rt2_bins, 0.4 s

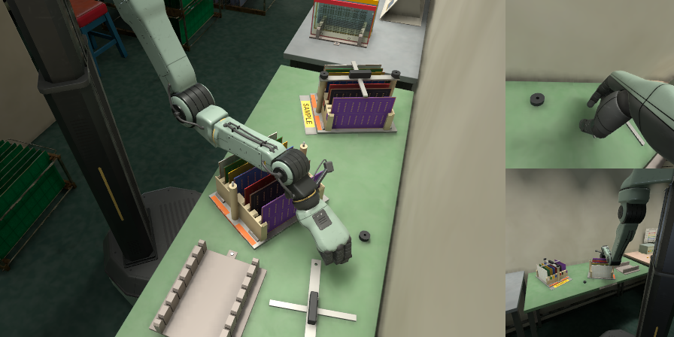R 437 -610 48, 18 -5 -98, 19 -98 8, 19, tips 19 29 148, 20 82 150, 8 52 90, -13 48 80. Base. Camera 91 -1026 901, 20 65 -73, 95 -31 -1

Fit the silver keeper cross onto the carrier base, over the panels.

0 105 103 136 115 155 173 213 128 128 128 128 128 128 128 128 128 128 128 128 128 128 128
